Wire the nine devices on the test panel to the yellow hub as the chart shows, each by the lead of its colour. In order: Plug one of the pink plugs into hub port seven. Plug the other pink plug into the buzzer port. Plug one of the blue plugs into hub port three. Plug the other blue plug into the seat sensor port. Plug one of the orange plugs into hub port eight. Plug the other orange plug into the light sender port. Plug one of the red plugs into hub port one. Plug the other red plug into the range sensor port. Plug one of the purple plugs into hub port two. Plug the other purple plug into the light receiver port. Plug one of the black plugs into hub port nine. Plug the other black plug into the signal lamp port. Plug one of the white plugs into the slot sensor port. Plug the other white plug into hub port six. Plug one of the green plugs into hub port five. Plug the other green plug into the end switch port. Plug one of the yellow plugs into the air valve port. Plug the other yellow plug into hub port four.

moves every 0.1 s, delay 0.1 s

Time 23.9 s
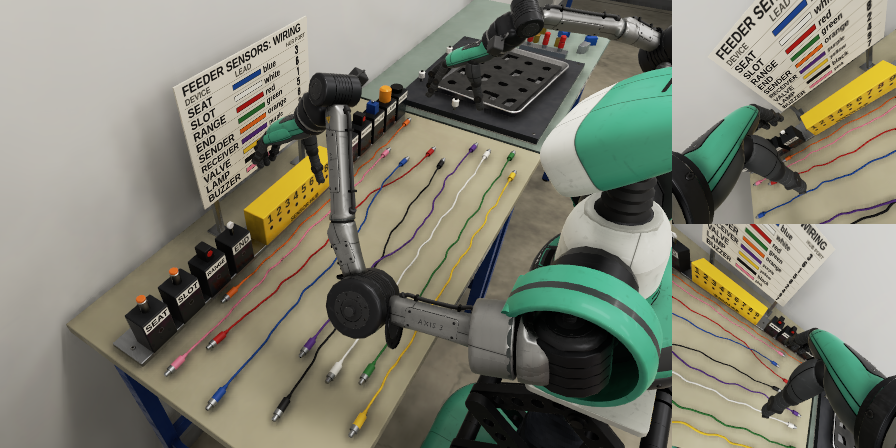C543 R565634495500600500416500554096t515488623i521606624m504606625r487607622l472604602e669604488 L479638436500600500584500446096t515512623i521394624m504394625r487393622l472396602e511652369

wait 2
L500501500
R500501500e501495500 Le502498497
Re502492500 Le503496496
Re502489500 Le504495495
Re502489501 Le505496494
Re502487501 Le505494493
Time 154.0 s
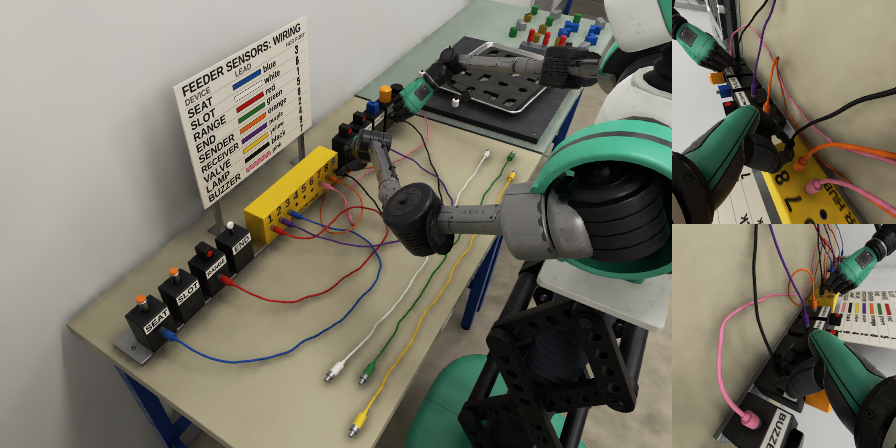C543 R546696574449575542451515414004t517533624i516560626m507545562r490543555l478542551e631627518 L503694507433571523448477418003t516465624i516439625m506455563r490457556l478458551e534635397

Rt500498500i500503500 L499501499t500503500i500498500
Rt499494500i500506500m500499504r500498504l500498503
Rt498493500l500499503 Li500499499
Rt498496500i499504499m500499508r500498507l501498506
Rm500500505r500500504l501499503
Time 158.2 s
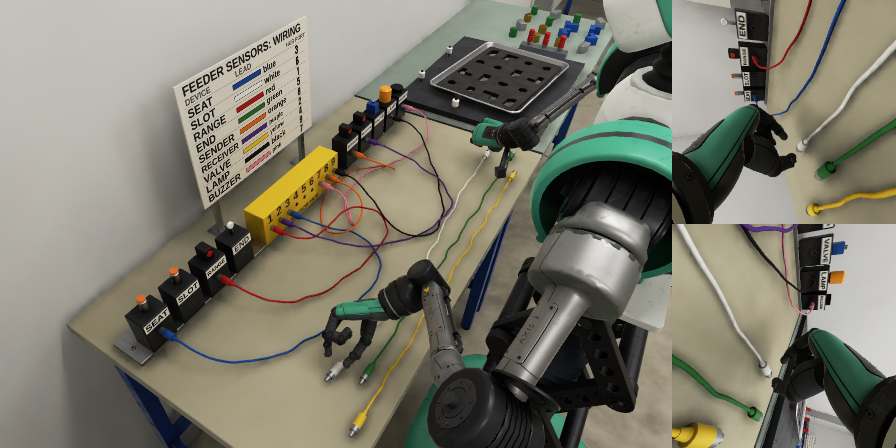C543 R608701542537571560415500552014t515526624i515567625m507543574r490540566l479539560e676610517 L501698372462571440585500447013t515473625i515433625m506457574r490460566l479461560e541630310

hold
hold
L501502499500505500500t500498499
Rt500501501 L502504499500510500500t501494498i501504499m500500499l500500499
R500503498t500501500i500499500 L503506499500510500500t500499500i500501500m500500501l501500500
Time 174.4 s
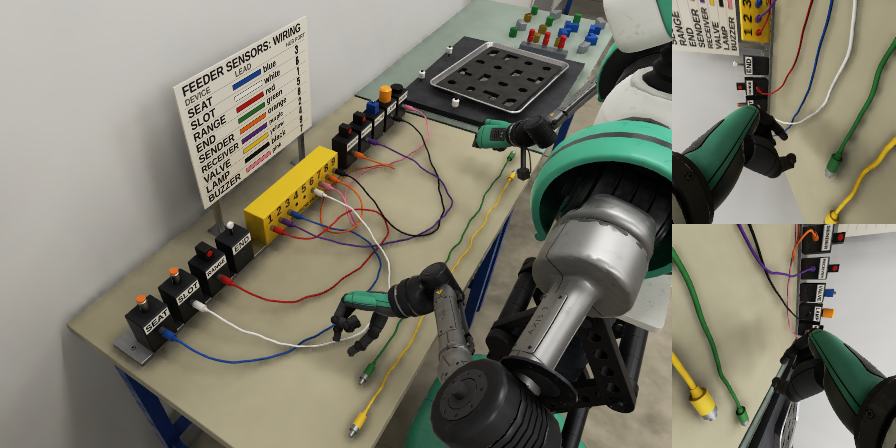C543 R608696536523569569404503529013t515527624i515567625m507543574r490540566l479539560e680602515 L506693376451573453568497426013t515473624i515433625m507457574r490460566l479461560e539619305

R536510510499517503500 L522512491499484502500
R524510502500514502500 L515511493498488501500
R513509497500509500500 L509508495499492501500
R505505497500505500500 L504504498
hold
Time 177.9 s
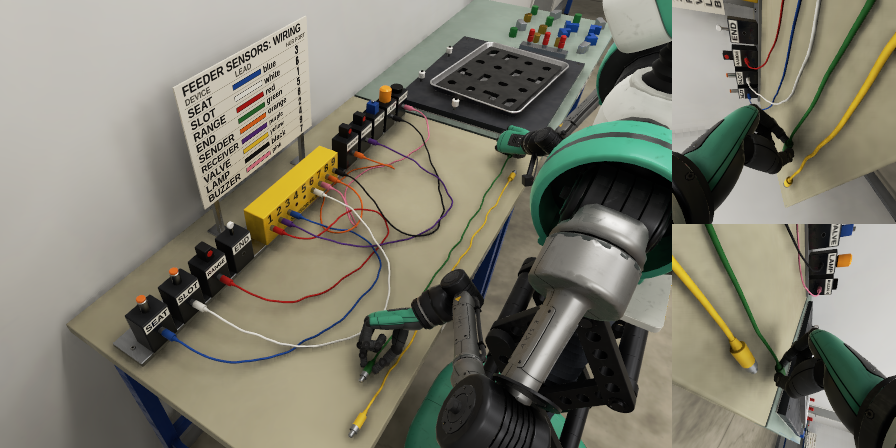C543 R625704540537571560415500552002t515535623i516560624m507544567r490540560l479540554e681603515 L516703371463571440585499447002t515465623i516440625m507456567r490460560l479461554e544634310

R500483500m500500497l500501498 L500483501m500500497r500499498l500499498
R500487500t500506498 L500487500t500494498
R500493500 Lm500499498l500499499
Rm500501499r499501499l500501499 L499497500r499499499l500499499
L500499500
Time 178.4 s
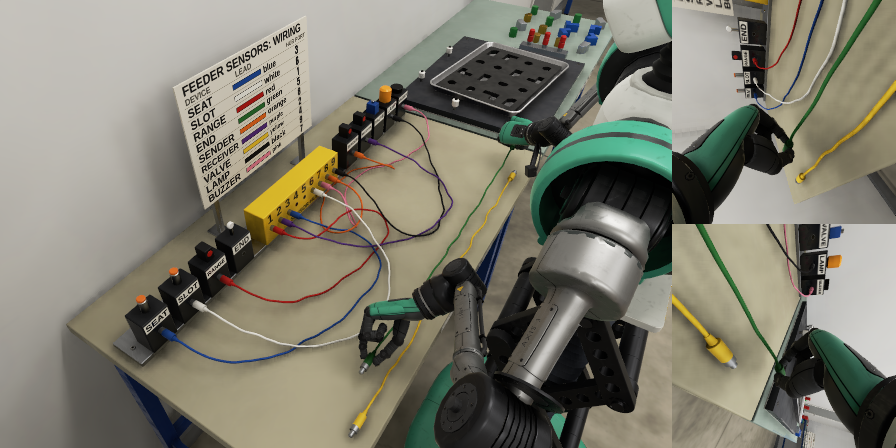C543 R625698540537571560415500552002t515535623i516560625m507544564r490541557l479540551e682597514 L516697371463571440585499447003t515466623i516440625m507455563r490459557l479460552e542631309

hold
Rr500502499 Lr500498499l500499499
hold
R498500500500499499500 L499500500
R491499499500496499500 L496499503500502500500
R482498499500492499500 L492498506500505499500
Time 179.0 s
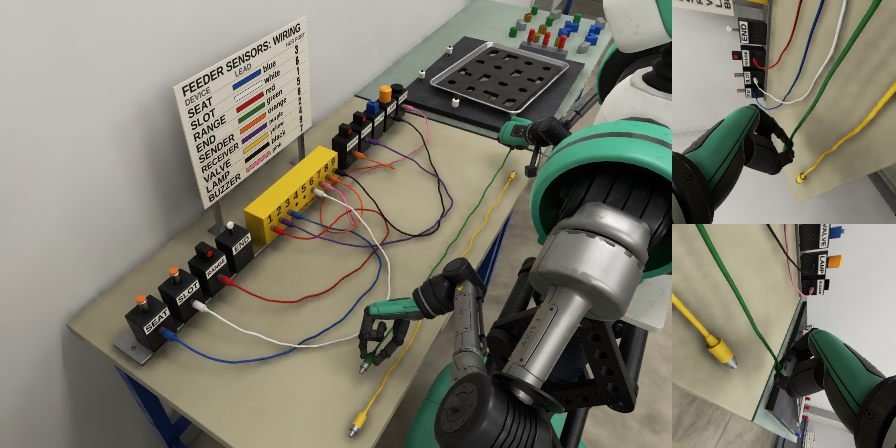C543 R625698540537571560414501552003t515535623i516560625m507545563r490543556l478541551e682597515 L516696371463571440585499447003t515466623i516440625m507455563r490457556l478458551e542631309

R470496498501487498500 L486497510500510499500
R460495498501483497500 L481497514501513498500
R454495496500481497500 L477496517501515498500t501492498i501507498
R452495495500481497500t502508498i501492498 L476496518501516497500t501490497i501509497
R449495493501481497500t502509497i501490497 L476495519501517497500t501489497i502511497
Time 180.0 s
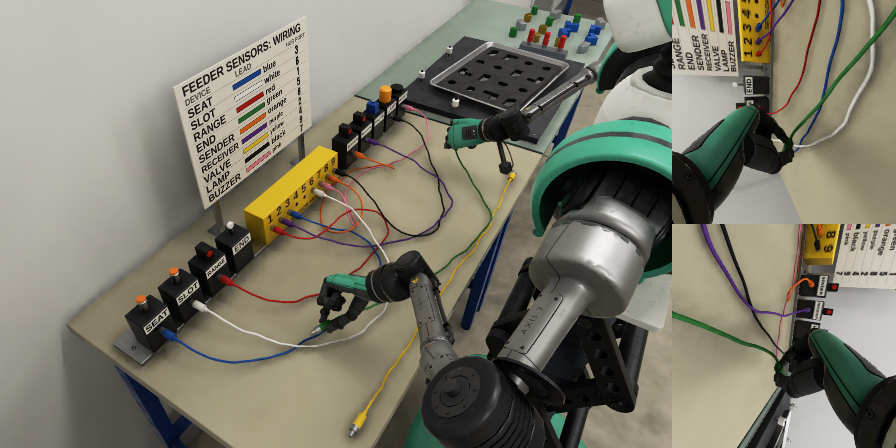C543 R580693533503567574400509496002t515535623i516559625m507545563r490543556l478541551e673612518 L495693388446576463551494414002t515465623i516440625m507455563r490457556l478458551e537620307

R450495476500485498500 L475494521500516497500
R451495474500485498500 L476494522499516498500
R453495472500486498500 L478493522499517499500
R454495469500486498500 L480494521499517499500
R454495467500486498500e463515499 L481494520499516500500
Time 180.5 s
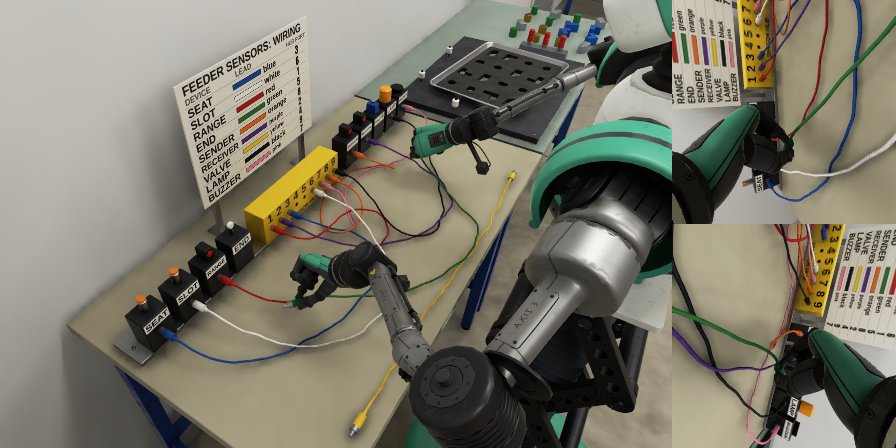C543 R553690520486567573406514470002t515535624i516559625m507545562r490543556l478541551e658624519 L482690400441578479523491403002t515464624i516440625m507455563r490457556l478458551e534620310

R455495466500487498500e461512498 L483495519499516501500
R456495466500487498500e461511496 L484494519499516502500
R458496465500487498500e461510493 L485494518499517503500
R459496463500488499500e460508491 L488494518499517503500
R459495462500488499500 L489494516499516503500
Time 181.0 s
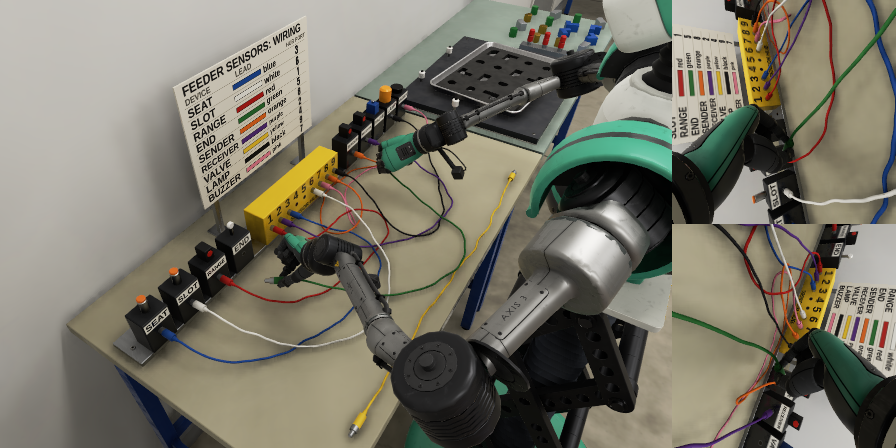C543 R529688502472567568416518448002t515535624i516559625m507545562r490543556l478541551e637631517 L472687411435576495494489401001t515464624i516440625m507455563r490457556l478458551e529621315

R460495461500488499500 L491495516499516503500
R460495460500488498500 L491495516499516503500
R461495460500489498500 L491495515499516503500
R461496463500488498500 L490496514500516503500
R462497471500486498500 L487498513500516502500
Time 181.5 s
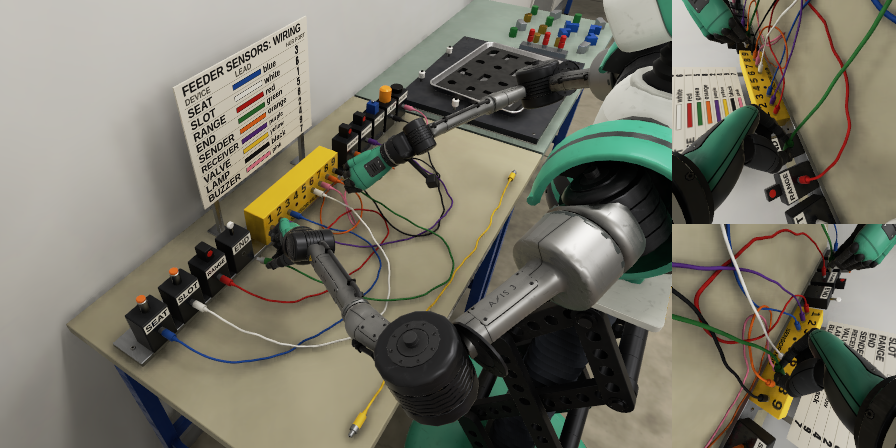C543 R507686481460568562429521432002t515535624i516559625m507545562r490543556l478541551e615634509 L467685420432572513467486407001t515464623i516440625m507455563r490457556l478458551e525619321

R464498481500485498500 L486499513500515502500
R474500494500487499500t501517494e479486494 L488500510500511501500t501489497i501511496e493502514
R485500503499491499500 L492500506500507501500t501491497i501510497
R495499506 L497499503t501494498i501507498
R499499502t501514495i502487495l500501500
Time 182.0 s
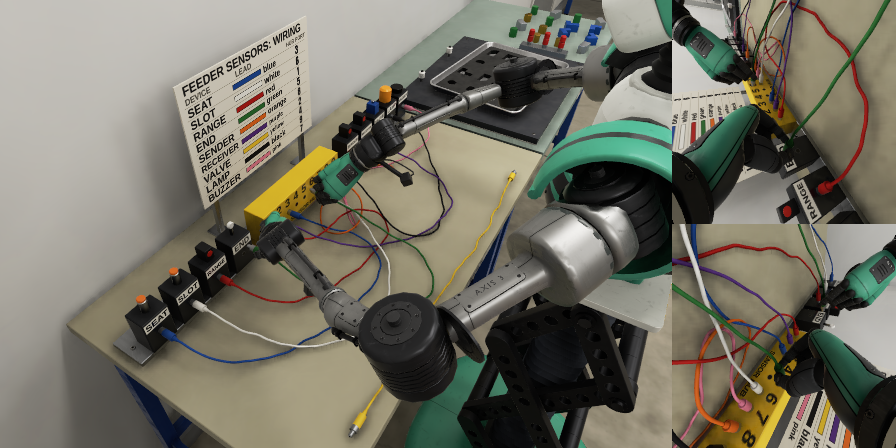C543 R491686472450569552447524419001t515536624i516559625m507545562r490543556l478541551e601628503 L460684426435571528448485416002t515465624i516440625m507455563r490457556l478458551e521620328

Rt501508498i501492498
Rt501506498i501494498
hold
hold
R500503502499500499500 L499504501499501499500
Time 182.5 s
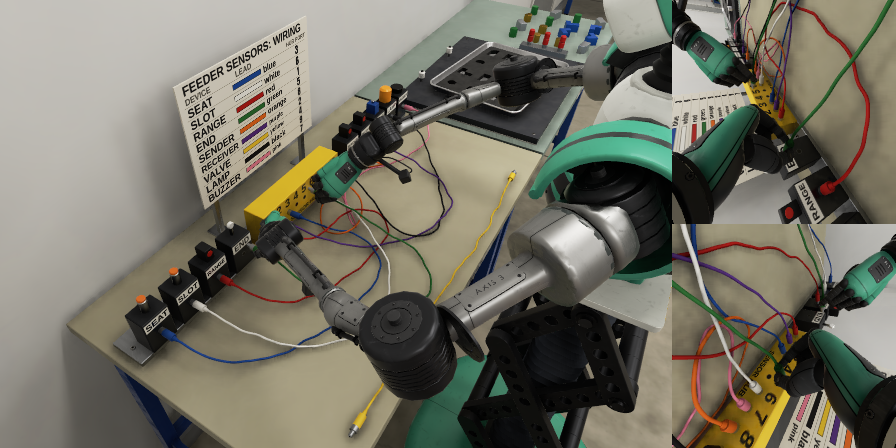C543 R491686473450569551448523418002t515535624i516560625m507545562r490543556l478542551e601628503 L460684426435570528447485416003t516465624i516440625m507455563r490457556l478458551e521620328

R500507503497500496500 L498509503498501497500
R499512504497500496500 L496514504498501497500
R497516505 L496517504499500498500
R497517505 L496517503
R496513503 L497514503
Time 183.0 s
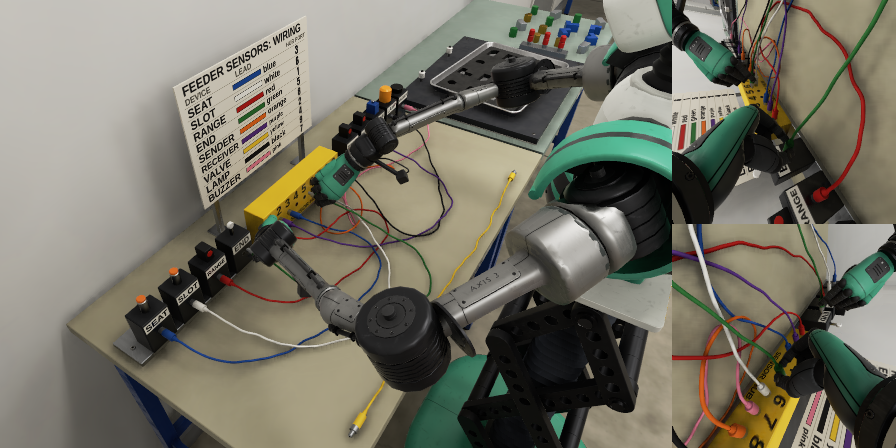C543 R490691474453573549449522417003t515535624i516560625m507545562r490543556l478542551e600629502 L459690427438573527446485417003t516465624i516440625m507455563r490457556l478458551e520623332

R497508502 L498509502
R500504501
hold
hold
hold
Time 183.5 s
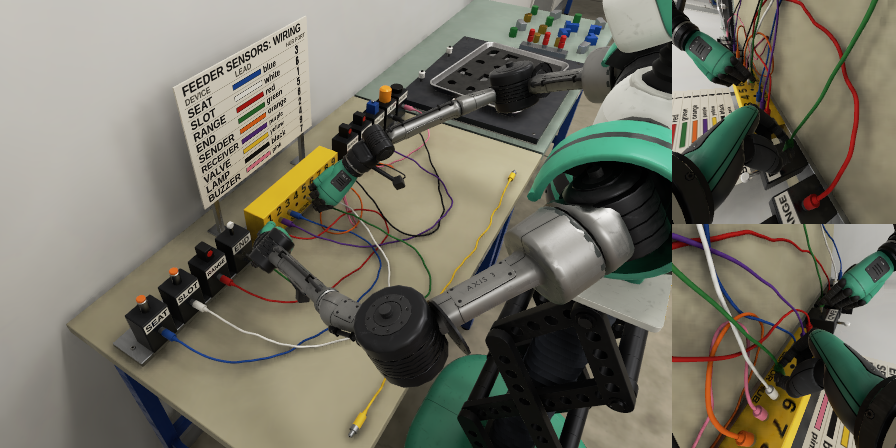C543 R489695475453573549449523417003t515535624i516560625m507545562r490543556l478542551e599630500 L458694428438573527446485417003t516465624i516440625m507455563r490457556l478458551e520625335

hold
R498500500501501501500 L499500501
R497500500502502503500 L498500502
R496500500 L497499502
R496500501501500501500 L496499502
R496499503 L496499503
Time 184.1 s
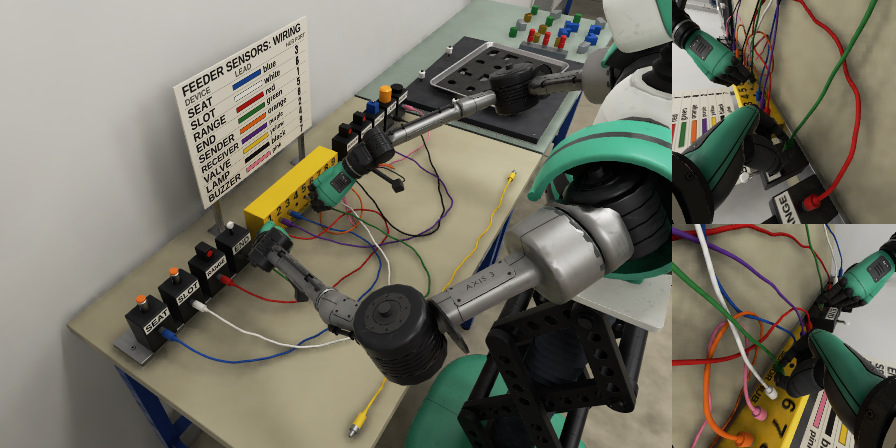C543 R488695475452571551447522418003t515535624i516560625m507545562r490543556l478542551e599631499 L457694429438573527446485417003t516465624i516440625m507455563r490457556l478458551e520626336

R496499503 L496499503
hold
R499500502 L498499501
Rt500509498i501492498 L499500501t500493498
Rt500508498i501493498 Lt500492498
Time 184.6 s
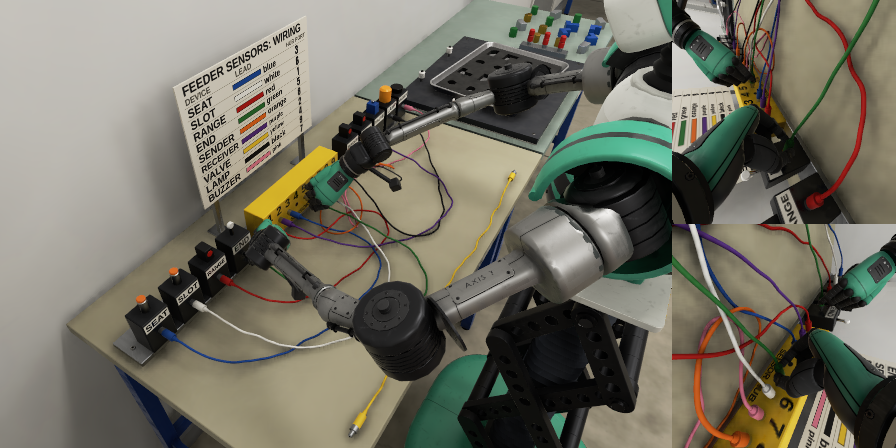C543 R487695476451571551447523418002t515535624i516560625m507545562r490543556l478542551e598630499 L456694429438573527446485417002t516465624i516440625m507455563r490457556l478458551e520626337

Rt500510497i501491497 Lt500490497i501510497
Rt500513495i502487495m500500501 L498500500t501487495i502513495
R497500503t502521492i504480492r500500501l501499501 L497500502t502479492i504521492l501500501
R496500504t502525489i505475489 L495500503t502475489i505525488
R495500505t502528487i504473487 L494500504t502472487i504528486
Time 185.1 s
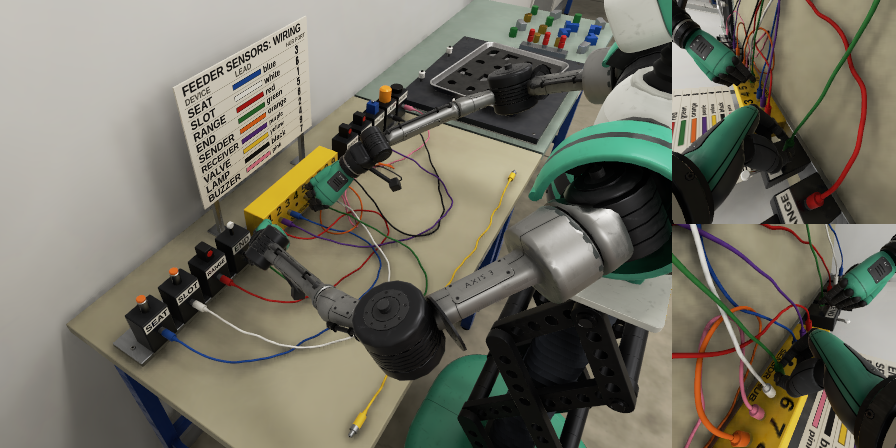C543 R487695476451571551447523418001t515536624i517559625m507545563r490543556l478542551e598630498 L455694430438573527446485417001t517464623i517440625m507455563r490457556l478458551e520626338

R494501505i504473487r500500499 L494500504
R494500506 L493500504
R493500506m500500499 L492500504
R493501507 L491500505
R492501508 L491500505
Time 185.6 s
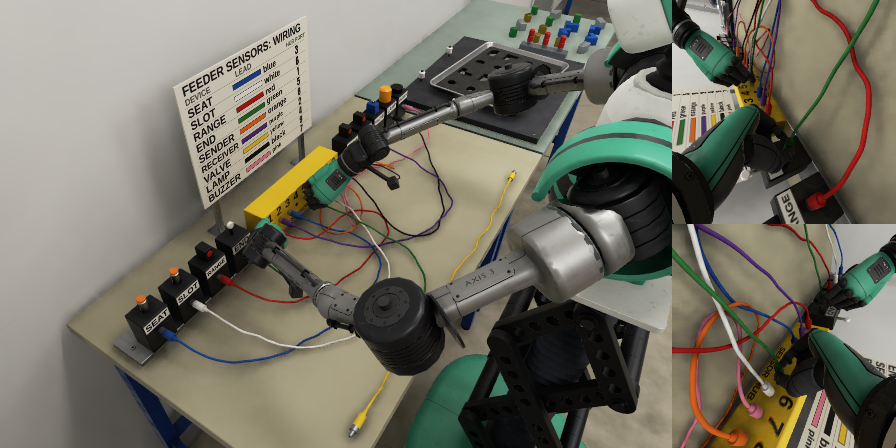C543 R486694477451571551447523418000t516537623i516559625m507545563r490543556l478541551e596630498 L455694431438574527446485417000t517463623i516441625m507455563r490457556l479458551e519627340

R492501508 L490500505
R492501507 L489500505
R493501507 L491501505
R494501506 L493501504t499473488l500500499
R497501504 L497501501
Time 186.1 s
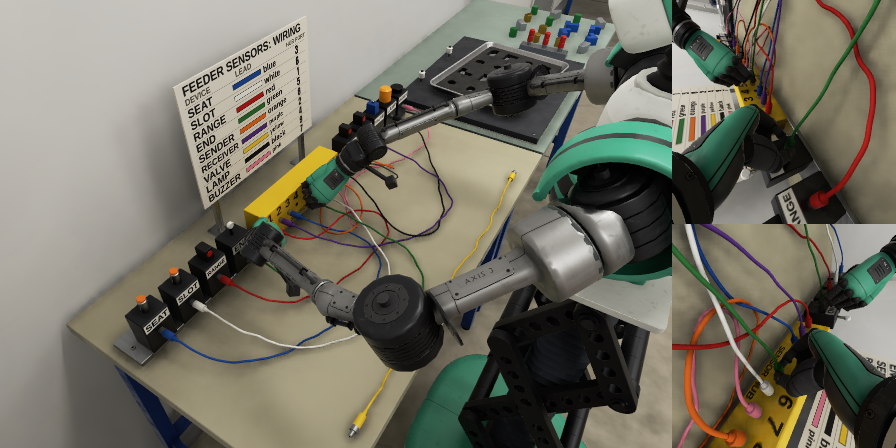C543 R485695478451571551447523418000t516537623i516559625m507545562r490543556l478541551e596630497 L453694431438574527446485417000t518463623i516441625m507455563r490457556l479458551e519627341

R501501502 L500501499
L500501500
R500500502
hold
hold
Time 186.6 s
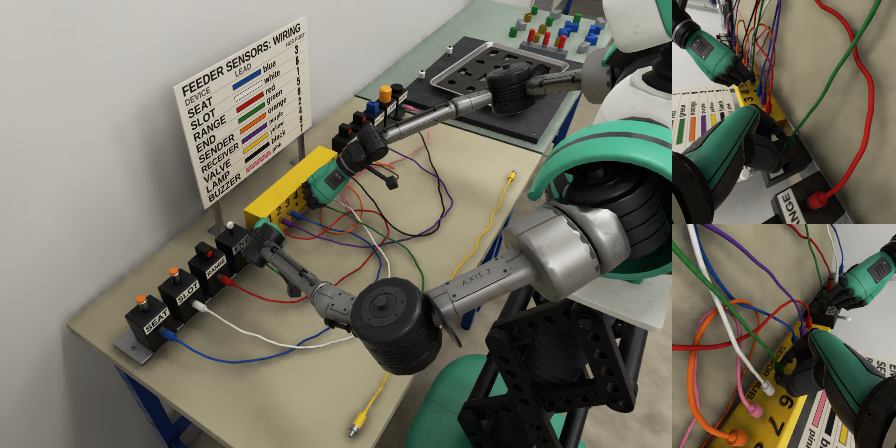C543 R485695478451571551447523418000t515537623i516559625m507545562r490543556l478541551e597630498 L454694431438573527446485417001t517464623i516441625m507455563r490457556l478458550e519627340

Rt502519493i504480492 Lt500480492i504520492
Rt500506498i501494498 Lt500494498i501506498
Rt500499500i499500500 Lt500501500i499500500
Ri499501500 Lt500501500i498499500
Rt500498500i499501500 Lt500501500i499498500
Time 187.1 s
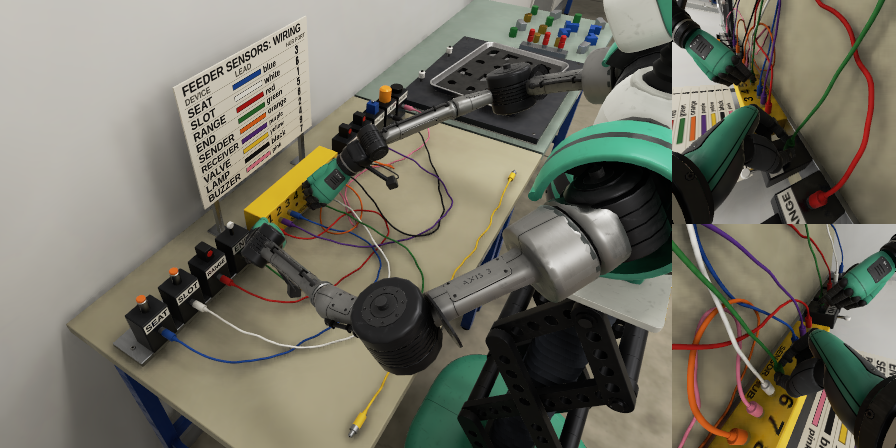C543 R485695478451571551447523418002t515535624i516561625m507545562r490543556l478541551e597630498 L454694431438573527446485417003t517465624i516440625m507455563r490457556l478458550e519627340

Ri500502500 Lt500502500
Lt499506500i499494500m500500502r500501502l500501501
Rt500499500i500501499 Lt499507500m500502504r500502503l500501503
Lt499505500i500497500m500503505r500503504l501502506
R500500499 Li500499500m499500505r500501506l500500504
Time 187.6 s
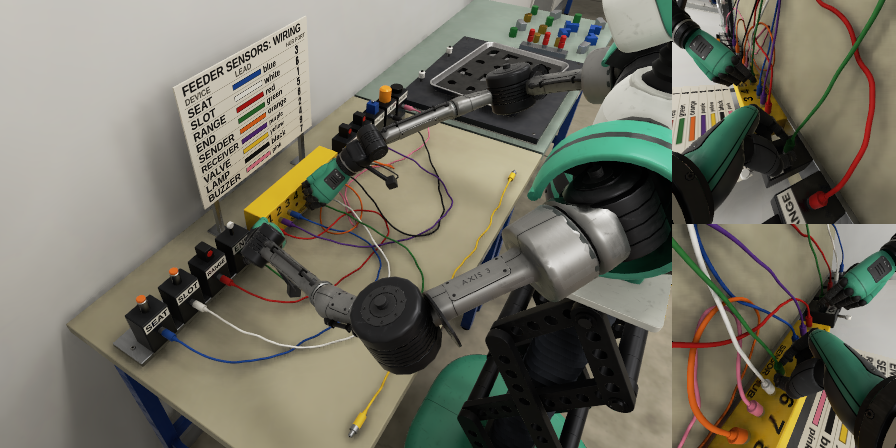C543 R485695478451571552447523418005t515534624i516564625m507545562r490543556l478541551e597630498 L453694431438573527446485417011t516471624i515434625m507456565r490458558l478459552e519627340

R501499498i500499500 L501498499m499500504r500500504l500500502
R505493494t500497500m500499505r500499502l500499503 L505493497r500500502l500500502
R513486491500501500500i499500501m500498507r500498506 L511487493m500500502r500500502e500488484
R527481490500504500500t500497501m499499508r500499504l501497504 L521481485500496500500m500500502r500500502
R540482493500508501500t500496501i499503501l501499505 L527480477501492500500m500500502r500500502l500500502
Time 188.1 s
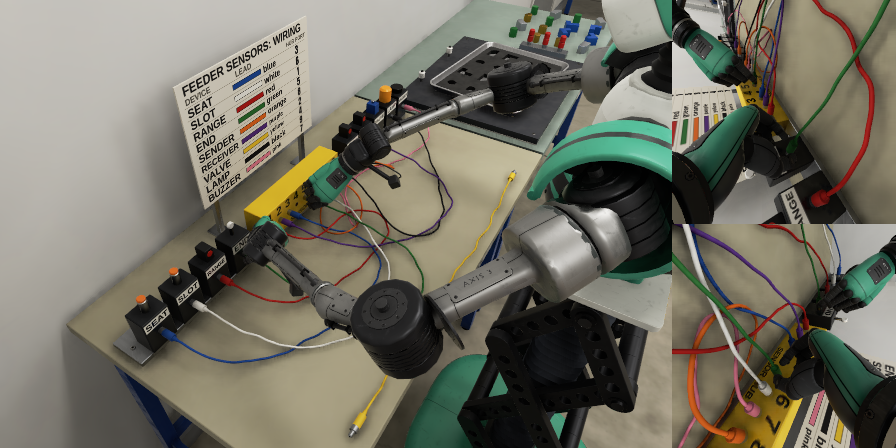C543 R487692476452571552447523419007t515531624i516563625m507543567r490542559l478540554e599630500 L456691430438573527446485417014t516473624i515433625m506457571r490459563l478460557e519625336

R548490503500513502500m500501504r500498504 L528488471501487501500m500500502r500500502
R552499513500517503500i500502500m500500502 L525498468501484501500m500500502l501500501
R553504519500518503500m500500502l500500502 L522504468502482500500m500499502
R552505520500518503500m500500502r500500502e542507513 L520505468503482500500l501501501
R552505520500518502500 L519505468502481501500
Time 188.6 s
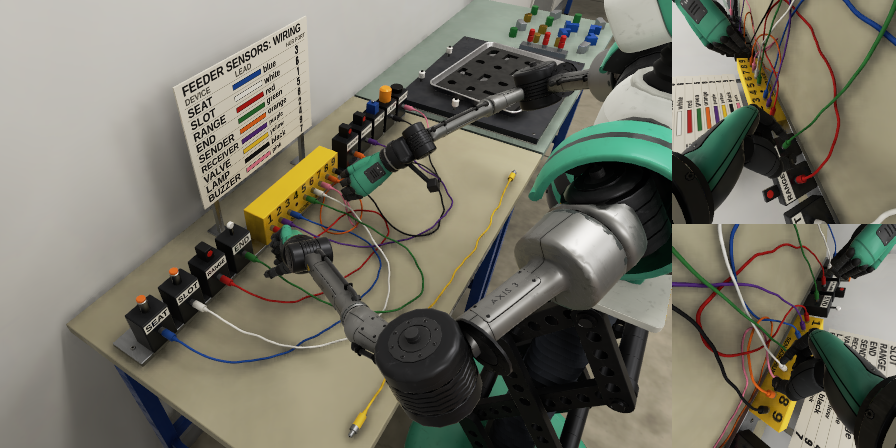C543 R512688479462569561429520433012t515528624i515567626m506543573r490539564l479539559e618635510 L469687414432572513467486407014t516474624i515433625m506457573r490459566l479460559e526616318

R553505519501518502500r500501501 L519504467502481501500
R553505519501519503500 L519504467502481501500
R553505519500519503500 L519504467502481501500
R553505520500518502500 L519504468502481501500
R553505520501518502500 L519504468502482501500
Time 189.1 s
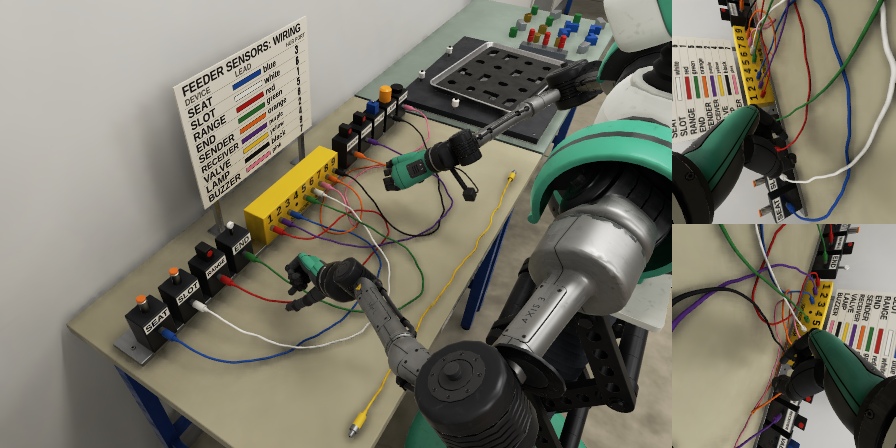C543 R540690490479568570410515459013t515527624i515567626m507543574r490540566l479539560e640636514 L479689397430571492500489401014t516474624i515433625m506457574r490459566l479461560e535612306

R553505520501518502500 L519504468502482501500
R553504520500519502500 L519504468501481502500
R553504521500519503500 L519504468501481501500
R552505521501518503500e529481503 L519505467501482501500
R552505520501518502500 L519505467502482501500
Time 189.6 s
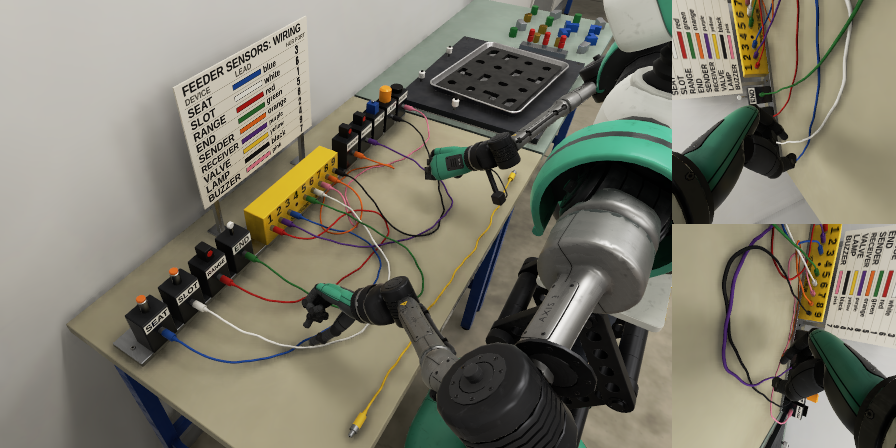C543 R568692501499568573401510490013t515527624i515567626m507543574r490540566l479539560e659630515 L490691379434570472532493406014t516474624i515433625m506457574r490459566l479461560e539606301

R552504520500518502500 L519505467502481501500
R553504520500518502500 L518505467501481501500
R553504521501518502500 L519505468501482501500
R553504521501518502500 L519505467501482501500
R551505519500518503500 L518505468501481500500
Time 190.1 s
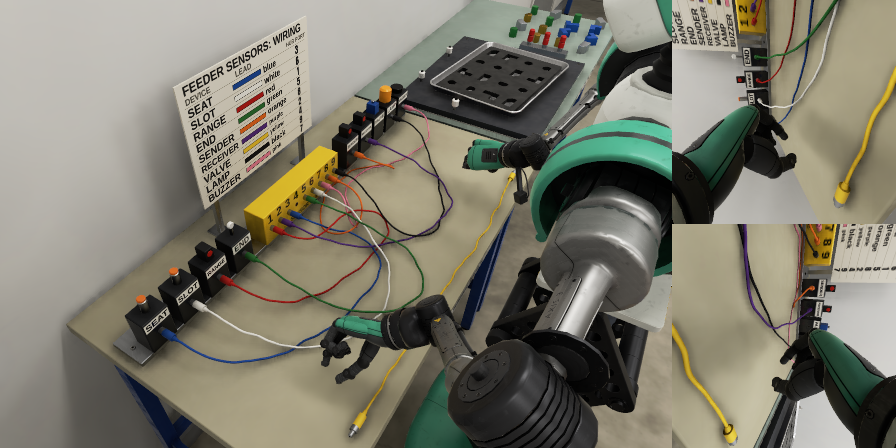C543 R596694511519569570402505522013t515527624i515567626m507543574r490540566l479539560e673618516 L500694361445570455561497421014t516474624i515433625m506457574r490459566l479461560e541602300

R546508514500519503500 L518508473501481500500
R538510507500518502500 L517511479501483501500
R525510501500514501500 L514511487500487501500
R513509497500509501500 L509509493500492500500
R504505496500505500500
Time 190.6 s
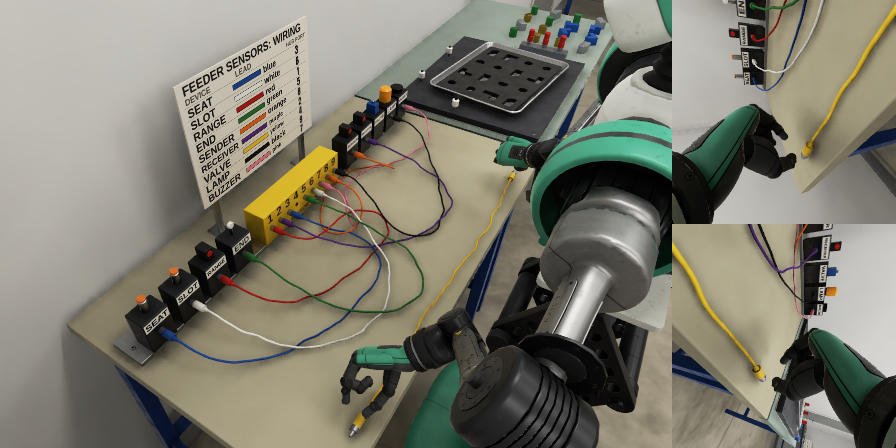C543 R618698517536570561413501550013t515527624i515567626m507543574r490540566l479539560e678611515 L510698348460571442582500443014t516474624i515433625m506457574r490459566l479461560e541605300

hold
R500500500
hold
R500501501500499500500t500502500i500498500 L500501500500499500500t500498501i500502500
R500506501500497500500t500501500 L500505499500498500500t499497500i500504499r500500499l500500499
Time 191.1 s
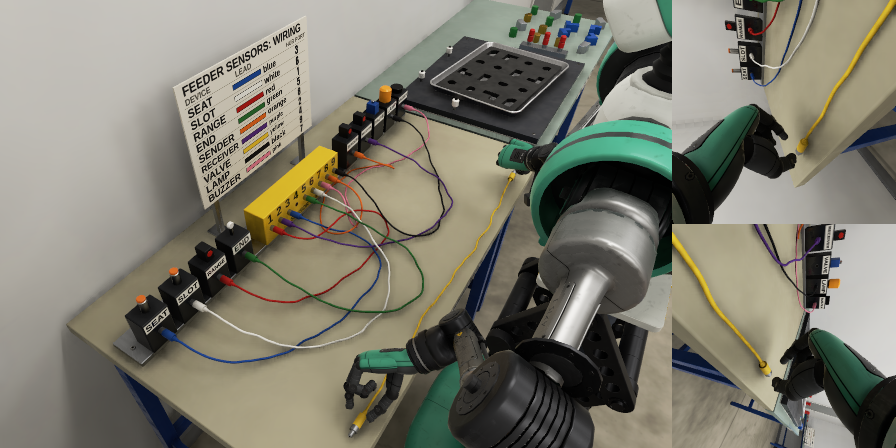C543 R620700516538570560416501554013t515527624i515567626m507543574r490540566l479539560e678613515 L511699347462571441584500445014t516474624i515433625m506457574r490459566l479461560e541606300

R500511502500495500500 L499510498499497500500t500492498i501510497m500500498r500500497l500500498
R500513501500496501500 L499512499t500498500i500502500m499500500r500501500l500499500
R501513500 L500512500t500502501i499497501m500500501r500500501l500500501
R501511500 L500511500m500500501
R500508500 L500508500t500502500
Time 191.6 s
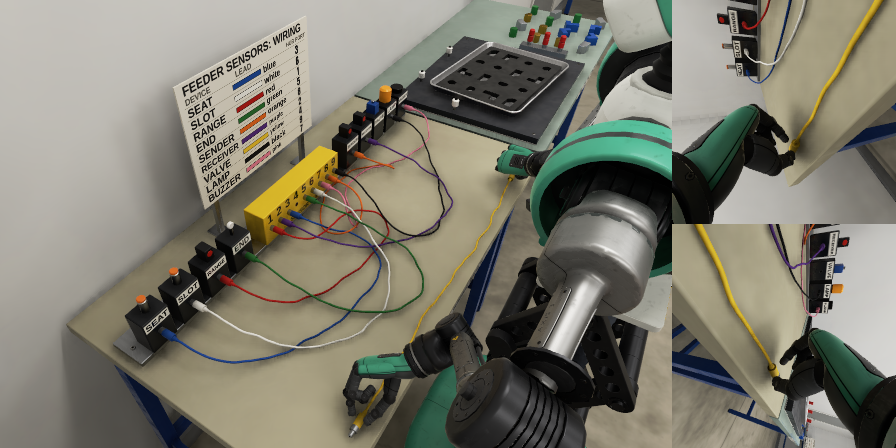C543 R620705516535571562413500549011t515528624i515565626m507543574r490540566l479539560e678615514 L510704347464570439585499448008t515470624i515437625m506457574r490460566l479461559e541611301

R499505500 L500506500
R500504500 L500504500
Rt501500500
Rt502501500i500499500 L500503500t501499500
Rt502505500i501494500 Lt501495500i501504500
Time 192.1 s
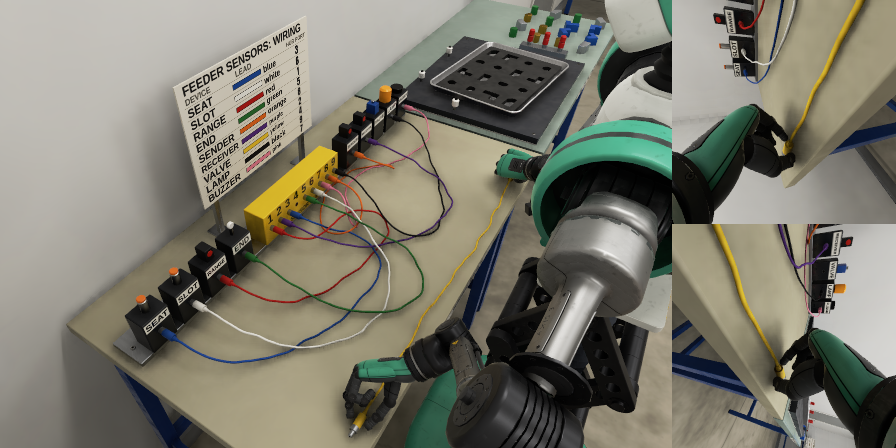C543 R620707516534571562413499549010t513529624i515565626m507543574r490540566l479539560e677617514 L510706347463570439585500448011t514472624i515435625m506457574r490460566l479461560e542614301

hold
R500502500t502505500i501493500 L500502500i500504500
R501500500t501505500i501492499 L500500499t501496500i501505500
R501496500t501505500i501491499 L501496499t501496500i501506500
R501492500t501501500i501495499 L501492499i501507499
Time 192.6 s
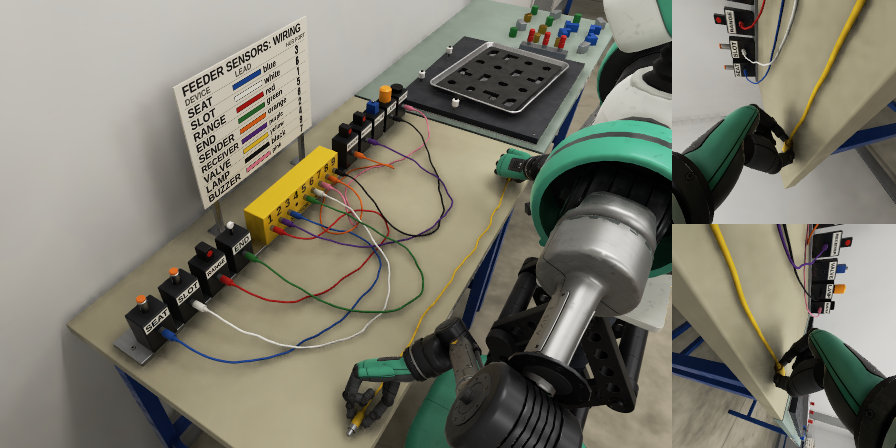C543 R620707516534571562413499549003t514533625i515560626m507543574r490540566l479539560e677617514 L510706347463570439585500448004t515466624i515438626m506457574r490460566l479461560e542613301

R500486500t501508497i501491497m500500499r500500499l500500499 L500486500t500497499
R500482500t501513496i502488496m500500497r500500497l501500497 L499482500t501490496i501510496m500500498r500500498l500500498
R500482500t501511497i502491497 L499482500t502483494i503516494m500500497r500500497l501500497
R500485500m500500497r500500497l501501497 L500485500t502481493i503517493m500500497r500500497
R500490500m500500497r500500497l501500497 L500491500m500500497r500500497l501499497
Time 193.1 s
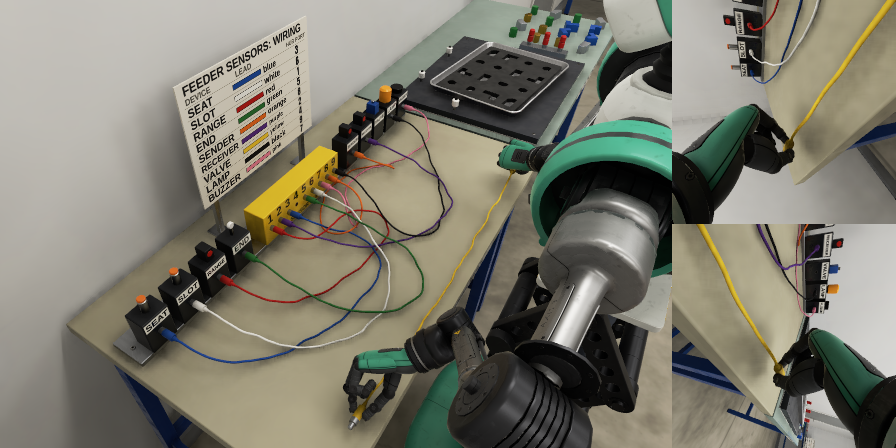C543 R620700516534571562413500549002t515534625i516559626m507543571r490540563l479539557e679611515 L510698347463571439585499448002t515465624i516441625m506456572r490460564l479461558e541607300

Rm500500497l500500498 L500496500m500500497r500500497
Rm500500497r500500497l500500498 Lm500500497r500500497l500500498
Lm500500497r500500497l500500498
Rm500500497r500501497l500501498
Lm500500497r500499497l500499498
Rm500500497l500501498
R501500500m500501498r499501499 Lm500500497l500499498
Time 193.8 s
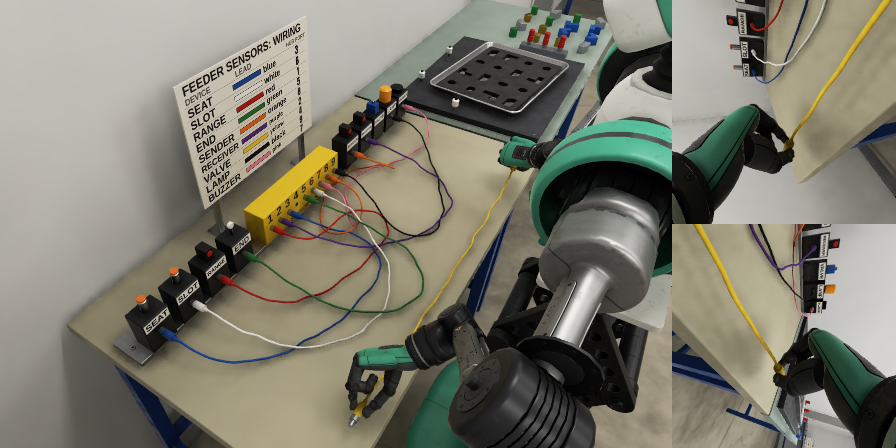C543 R620698516535571562413500549002t515534625i516559626m507543565r491541557l479540552e679610515 L510697347463570439585499448001t515465624i516441625m506456566r490459558l479460553e541605300

Lr499499499
hold
Rm500501499r500502499l500501499 Lm500499499r500499499l500499499
hold
R499500501500499500500 L499499501500501500500
R495499503499497500500 L496498507500504500500
R488497507498493500500 L492498514500507500500
R479496512497488500500 L487497525499512500500
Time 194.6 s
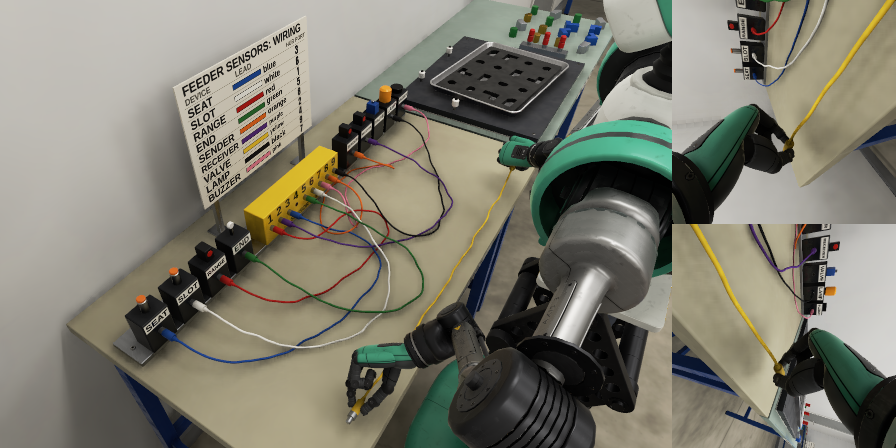C543 R618698517533571562411500547003t515534625i516559626m507545563r490543556l478542551e679609515 L509696349461570441583499445002t515465624i516441625m507455563r490458556l478458551e541605300

R472495516495485501500t501511497i501490497 L483496534499517500500
R469494519493483501500t501513496i501488496 L482495539499519500500
R469494519492482501500t502514495i502486495 L481494540499520500500
R469493519491482500500t502516494i503484494 L481494542499520500500
R468493518491483500500t502517493i503482493 L482494544499520499500
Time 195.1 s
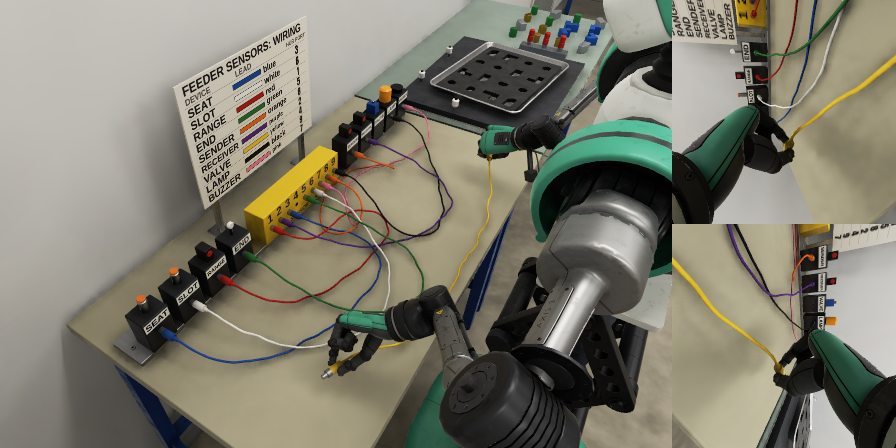C543 R603696526515578561402503520003t515534624i516559626m507545563r490543556l478542551e680601515 L500694368445569453563497422002t515465624i516441625m507455563r490458556l478458551e540609301

R466493519492483499500t502519493i503481492 L483494547499520499500e492512510
R464493520492482499500 L483493550499520500500
R462492520493481498500 L485493552499519500500
R462492520495481498500 L489494553499519499500
R463491519498481499500 L491493554499519499500
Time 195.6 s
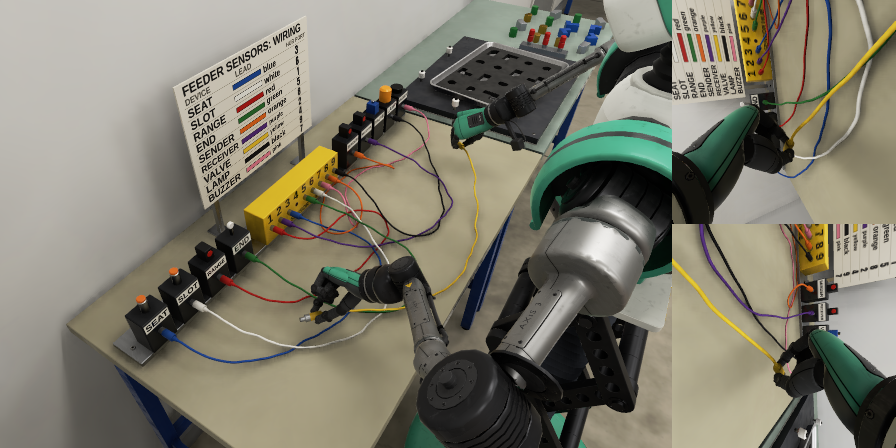C543 R584693536500585553401508487002t515535624i519558626m507545563r490543556l478542551e679600516 L490691394433569473532494406002t515465624i516441625m507455563r490458556l478458551e536618307

R464491518500481499500 L493493554500519500500
R466492515503481499500 L495493554500518500500
R469493513504481500500t505519493e481513506 L498494555499518499500
R472494512506481501500 L500493555499518499500
R474493511507482502500 L502493555499518499500
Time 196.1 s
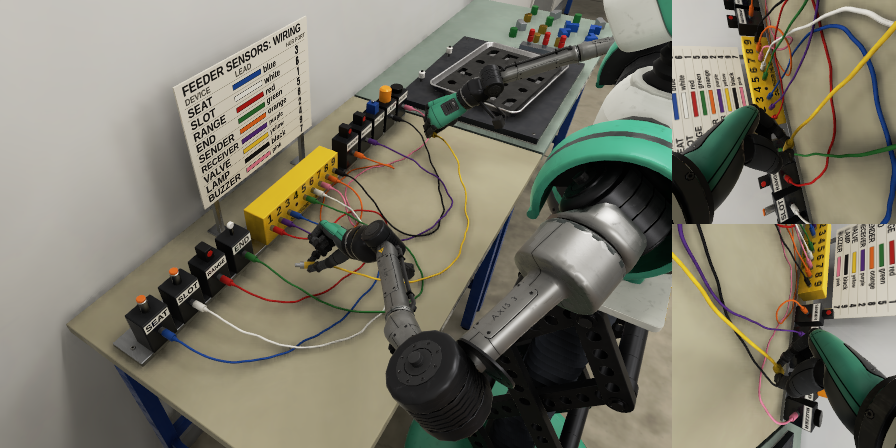C543 R565689544483583553411510455002t514535624i519558626m507545563r490543556l478542551e671609519 L487688423428569494500492400002t515465624i516441625m507455563r490458556l478458551e530628320

R477495509507482502500 L504494554499518500500
R478494509507482503500 L507494554499517500500
R478495509507482504500 L508494554499517499500
R478495509507482504500t506519493 L507494553499517499500e484494540
R478497510506482503500 L501496546499518499500
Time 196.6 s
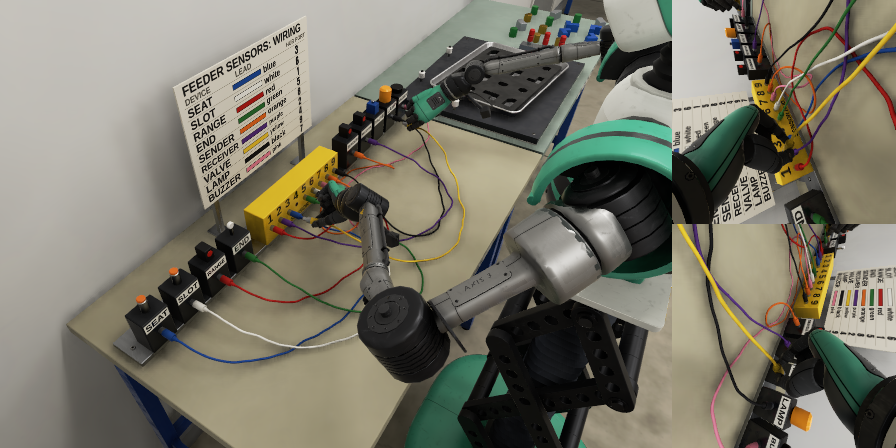C543 R552686549462575554429513431002t515535624i519558626m507545563r490543556l478542551e663614521 L490685453430570515469489405002t515465624i516441625m507455563r490458556l478458551e522632340

R478498511504482503500t506517494i500483493 L495498537499518499500
R482499510503486503500t504515495i499485494 L490500523500514499500
R489500507502491502500t503514496i499487495 L489501511500509499500
R495500503t502512496i500489496 L493500502500505500500
Rt500509498i501492498
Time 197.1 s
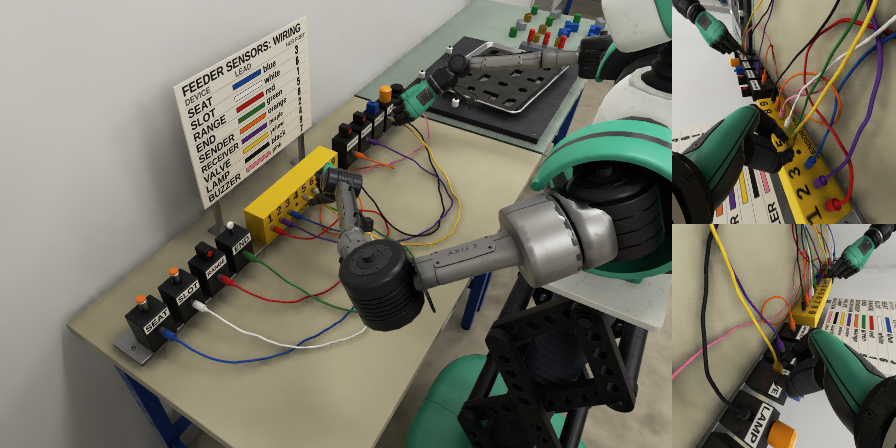C543 R542685554446570547446515417002t519535624i516559626m507545563r490543556l478542551e653622520 L486685468436571530447489416002t515465624i516441625m507455563r490458556l478458551e516625354

Rt499509498
Rt498509497
Rt498508497i501490497
hold
L500500500
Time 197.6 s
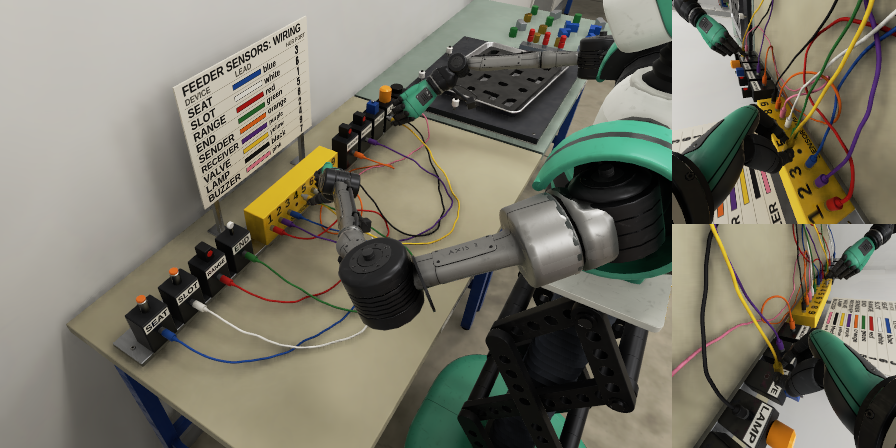C543 R542685554446570547446515417003t517535624i515560626m507545563r490543556l478542551e652622520 L486685468436570531447489416002t515465624i516441625m507455563r490458556l478458551e515624354

hold
R500501501500498500500 L500501500500500499500
R499507504499493498500 L498505502498500497500
R497513506498489497500 L497510504497500495500
R495516506499492498500e479508498 L496515505497500496500
